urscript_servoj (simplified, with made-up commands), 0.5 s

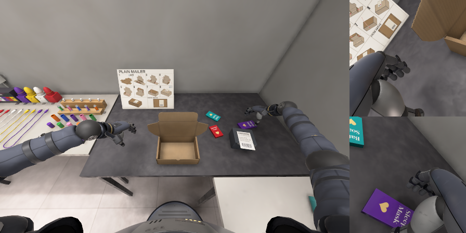R joints 47 47 -34 45 77 -52 -36, 641 -514 77, 0 0 -100, 97 23 0, 78, tips 15 1 124, 21 93 125, 4 93 125, -13 94 122, -28 95 107. L joints 42 70 -62 125 48 -52 36, 458 243 142, 0 0 -100, -91 41 0, 70, tips 15 -4 124, 21 -89 126, 4 -89 125, -12 -90 122, -28 -92 108. Torso joints 813. Base. Head 0 48. Camera 129 0 673, 67 0 -74, 0 -100 0
right: servoj([0.8146, 0.8263, -0.5975, 0.7841, 1.3490, -0.9139, -0.6326])
right: rq_move(49)
right: set_thumb([0.015, 0.001, 0.124])
right: set_index([0.021, 0.093, 0.125])
right: set_middle([0.004, 0.093, 0.125])
right: set_ring([-0.013, 0.094, 0.122])
right: set_little([-0.028, 0.095, 0.107])
left: servoj([0.7368, 1.2291, -1.0744, 2.1796, 0.8291, -0.9120, 0.6221])
left: rq_move(70)
left: set_thumb([0.015, -0.004, 0.124])
left: set_index([0.021, -0.089, 0.126])
left: set_middle([0.004, -0.089, 0.125])
left: set_ring([-0.012, -0.090, 0.122])
left: set_little([-0.028, -0.092, 0.108])
set_torso([0.813])
set_base([0.000, 0.000, 0.0000])
set_head([-0.0011, 0.8374])

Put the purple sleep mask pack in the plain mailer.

right: servoj([0.8580, 0.7260, -0.5702, 0.5465, 1.3881, -0.8696, -0.8349])
right: rq_move(48)
right: set_thumb([0.015, 0.000, 0.124])
right: set_middle([0.004, 0.094, 0.125])
left: servoj([0.7371, 1.2283, -1.0745, 2.1779, 0.8300, -0.9117, 0.6209])
left: set_thumb([0.015, -0.005, 0.124])
left: set_index([0.021, -0.089, 0.125])
left: set_middle([0.004, -0.088, 0.125])
